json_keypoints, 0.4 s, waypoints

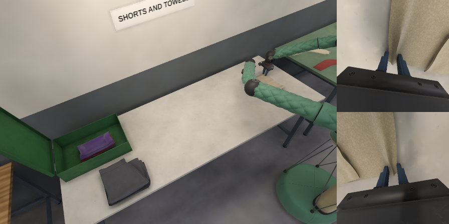R 944 -124 15, 0 0 -100, 100 -5 0, 22. L 953 103 15, 0 0 -100, -100 5 0, 24. Base. Camera -95 1289 1317, 63 -22 -75, -44 -89 -11
{"right": {"points": [943.8, -124.4, 135.4, 922.8, -122.9, 15.4, 964.9, -125.0, 15.4]}, "left": {"points": [952.8, 102.6, 135.5, 931.2, 104.1, 15.4, 974.7, 102.1, 15.5]}, "base": [0.0, 0.0, 0.000]}

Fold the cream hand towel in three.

{"right": {"points": [936.7, -123.8, 132.7, 923.2, -123.1, 12.7, 950.1, -124.4, 12.7]}, "left": {"points": [946.2, 102.9, 132.8, 932.6, 104.1, 12.8, 959.4, 102.9, 12.8]}}
